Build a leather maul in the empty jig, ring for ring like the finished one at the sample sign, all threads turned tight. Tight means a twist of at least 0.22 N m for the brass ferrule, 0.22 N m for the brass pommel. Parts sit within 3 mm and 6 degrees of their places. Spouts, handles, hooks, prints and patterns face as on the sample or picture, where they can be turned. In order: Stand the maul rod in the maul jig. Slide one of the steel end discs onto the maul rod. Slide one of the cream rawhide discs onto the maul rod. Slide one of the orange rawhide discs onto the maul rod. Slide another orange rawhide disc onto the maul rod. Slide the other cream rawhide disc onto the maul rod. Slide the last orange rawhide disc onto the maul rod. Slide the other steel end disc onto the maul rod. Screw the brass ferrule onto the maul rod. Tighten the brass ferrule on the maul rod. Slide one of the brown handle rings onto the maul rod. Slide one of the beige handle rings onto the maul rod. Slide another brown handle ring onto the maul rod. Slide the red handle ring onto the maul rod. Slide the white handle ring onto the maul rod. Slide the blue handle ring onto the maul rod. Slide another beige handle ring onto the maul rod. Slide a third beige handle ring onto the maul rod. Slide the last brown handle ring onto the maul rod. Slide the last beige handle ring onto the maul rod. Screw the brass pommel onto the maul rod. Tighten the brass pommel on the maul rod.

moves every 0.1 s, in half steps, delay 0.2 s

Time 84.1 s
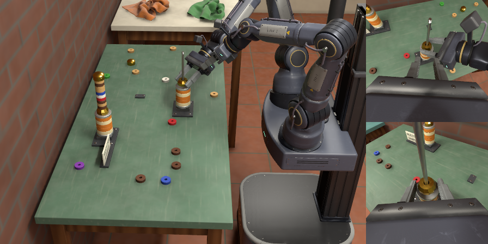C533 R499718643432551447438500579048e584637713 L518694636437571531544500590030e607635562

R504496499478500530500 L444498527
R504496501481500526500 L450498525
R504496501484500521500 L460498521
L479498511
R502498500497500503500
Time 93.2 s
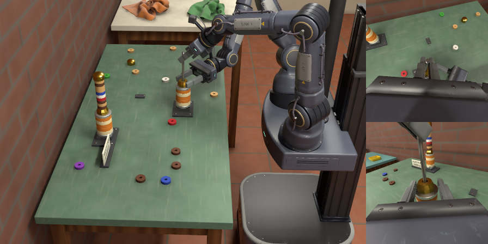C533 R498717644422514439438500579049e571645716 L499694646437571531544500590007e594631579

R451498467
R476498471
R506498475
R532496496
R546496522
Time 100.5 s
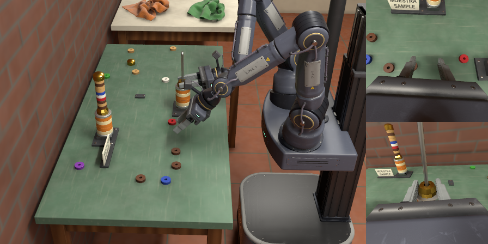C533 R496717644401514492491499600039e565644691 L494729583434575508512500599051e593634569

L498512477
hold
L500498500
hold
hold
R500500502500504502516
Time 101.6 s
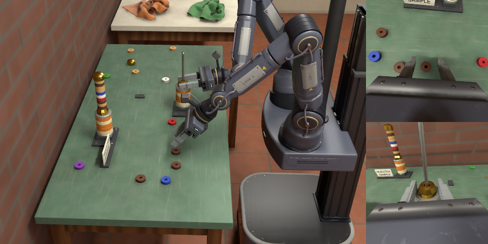C533 R496717644401513492492499600054e565644691 L492734575434575505507500600051e587636568

R502498500500498500500
R506496501500490500500
R512494503500480500500
R516492504498472500500
R518492502498466500500
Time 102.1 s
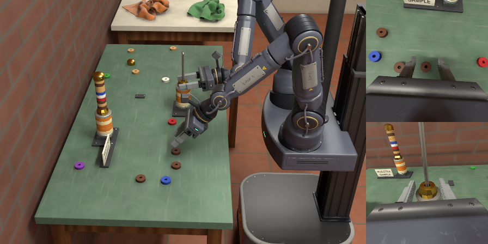C533 R496717644401513490490499600055e565644691 L492734575434575505507500600051e587636568

R520492501500462500500
R523492500500462500500
R522490502500462500500
R520488501500464500500
R520490501503470495500
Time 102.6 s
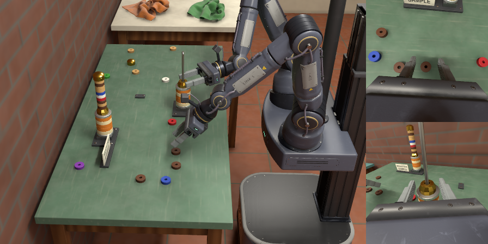C533 R501715644409514461461500592055e572641705 L492734575434575505507500600051e587636568

R518492502509476488500
R516492504515484481500
R513494507521490474500 L502500500
R515494506523494473500 L502514500
R515494508524494471500 L502530500
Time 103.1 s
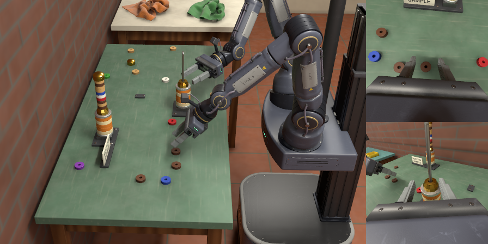C533 R505713645422523442440500580055e583638716 L492734575434575505507500600051e587636568

R515494508524494471500 L502540500
R512494509524496471500 L500538500
R512492509524496471500 L502534500
R512492509523496473500 L502526500498500500460
R515494508518496476500 L502514500498500500460
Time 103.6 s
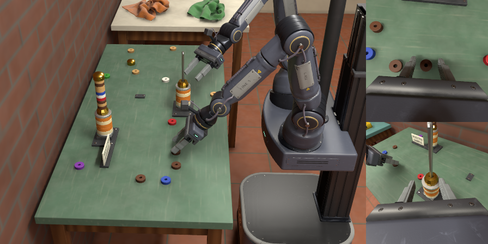C533 R508712647435554446436499577055e596636720 L492742575434575505507500600051e580637570

R513494505515496481500 L502502500500500500460
R507496504509498488500
R504498499 L502498500500500500460
L502500500500500500468
R502500500
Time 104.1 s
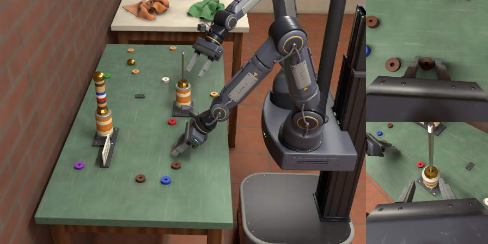C533 R511710649449573455433500575055e596637722 L493745575434575504507500600031e577638571

hold
hold
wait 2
R488504515500504500496 L501476504
R471510532500508500500 L503452513500502500500
R454516552500514500500 L503426536500508502500
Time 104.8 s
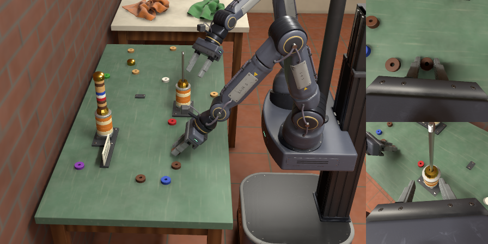C533 R510710649449573455433500575055e596637722 L493745575435576504507500600031e577638571

R442520568500518500500 L506416559501512502500
R435524578500522500500 L508410574501514502500
R433524578500522500500 L510412577501516502500
R433524578500522500500 L510410577501516502500
R433524578502522500500 L509410579501516504500
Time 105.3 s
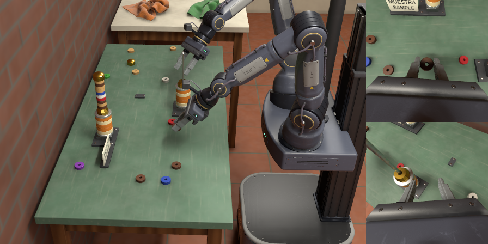C533 R496716665443573463445500584051e591639723 L494725588434575510516500599031e591634570

R433524578502522499500 L509412579501516504500
R430524579500522498500 L509410579501516502500
R433524578500522500500 L510412577501516502500
R435524578500522500500 L510412577501516502500
R435524578502524500500 L510412577501516504500
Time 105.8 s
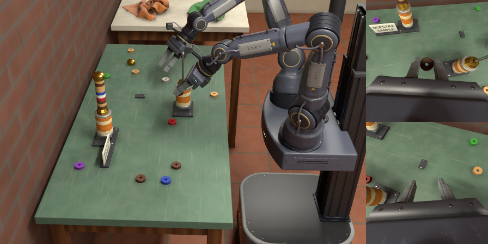C533 R478723685438574474462501593051e580643725 L496702608435573520530500596031e601633566

R432524580502522500500 L509416579501516504500
R433522578502522500500 L510418583501516502500
R435524578500522500500 L511430587501516502500
R436522573500522500500 L512454590503516505500
R439522571500520500500 L511482585501514502500e482494537
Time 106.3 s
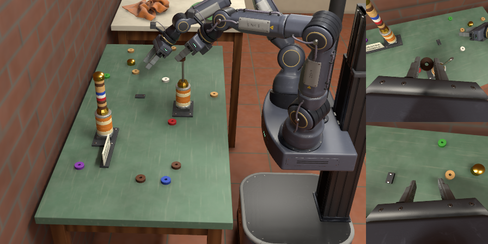C533 R459729706435575488482500598051e568650726 L498680630436571530543500590031e601633568

R450516558502516500500 L508506560501508502500
R469510540502512500500 L505520530
R485502519 L504518507
L502506500500502500500
L502500499
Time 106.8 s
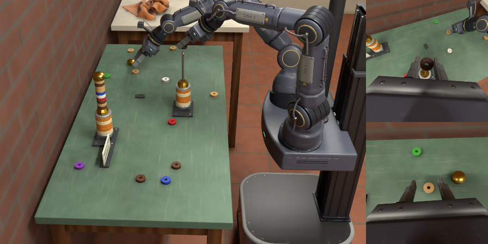C533 R447734721434575498496500600051e558659726 L499679645438569536550500587031e597632575

hold
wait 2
R500496498
R501496496 L501498496
hold
hold
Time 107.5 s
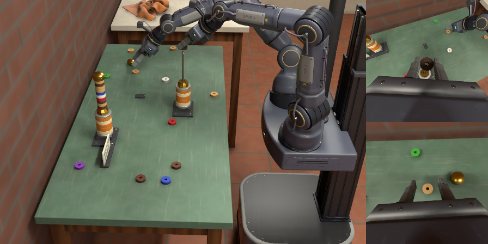C533 R446734721434575498496499600051e557660726 L499680645438570536551500586031e597632575

hold
L504508499
L504516499502498500500
L504518499
L502514499
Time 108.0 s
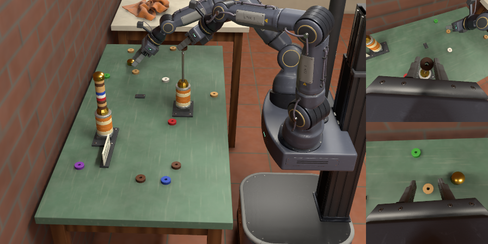C533 R446734721434575498496499600051e557660726 L499681645438570536551500586031e597632575

L505512497
L505510497
L505514497
L505516497
L505520497
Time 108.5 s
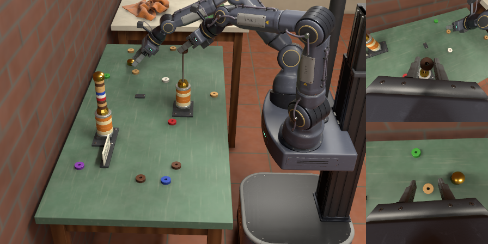C533 R446734721434575498496500600051e557660726 L500683645437568537550500587031e597632574

L503522497
hold
L503522497
hold
hold
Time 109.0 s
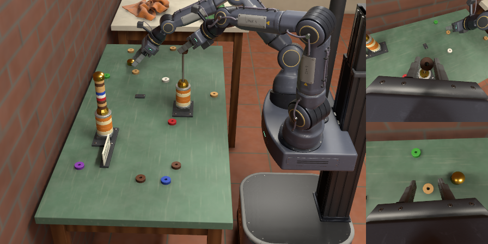C533 R446734721434575498496500600051e557660726 L500683645436567538550500587031e598632574

L502510499
L500498500
L498482501
L500474500
L502482500
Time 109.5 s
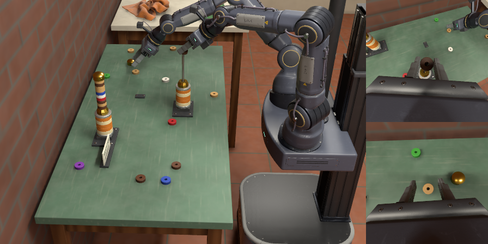C533 R446734721434575498496500600051e557660726 L500683645438569536550500587031e597632575

hold
hold
L502498499
L500498498499500498500
L498504500491502487500
L498512501486502476500
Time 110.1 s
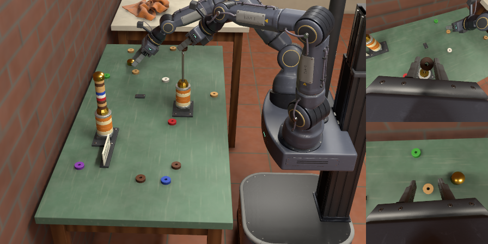C533 R446734721434575498496500600051e557660726 L500681645438569536550500587031e597632575

L498516501488500481500
L500512498494500492500
L505510495
L507510496500500500500
L505514495
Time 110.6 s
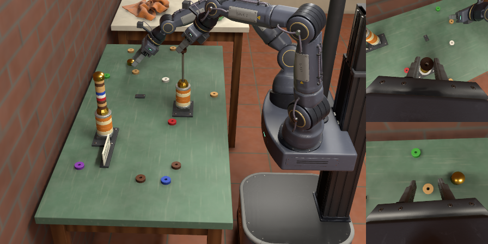C533 R446734721434575498496500600051e557660726 L499683645447579531551500586031e592632580

L503518497
L503520497
L503524497
hold
hold
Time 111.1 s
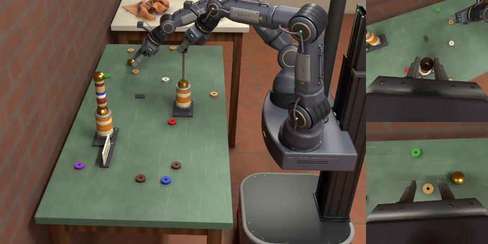C533 R446734721434575498496500600051e557660726 L499683645446578532551500586031e593632579

hold
L501510496
L501500496
L500490498
L502480499
L502482500
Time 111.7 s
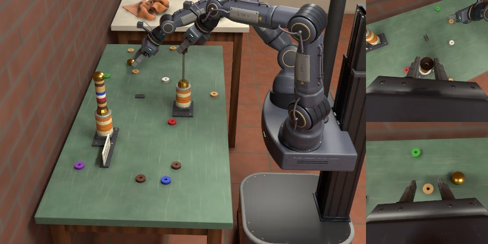C533 R446734721434575498496500600051e557660726 L499683645447579531551500586031e593632579

hold
hold
hold
L503504497509500515500
L505510497516500527500
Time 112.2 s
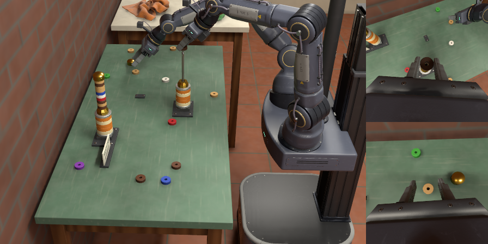C533 R446734721434575498496500600051e557660726 L499681645447579531551500586031e592632579

L507512496513500522500
L506512500506500508500
L504510499
L505510497
L505514495
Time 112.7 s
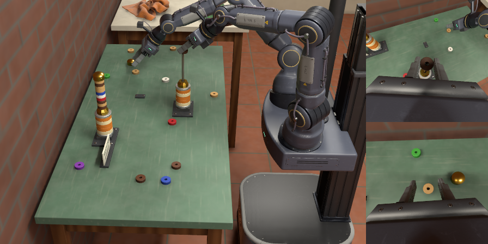C533 R446734721434575498496500600051e557660726 L500683645438569537551500586031e597632574

L505516497
L505520497
L503522497
hold
hold
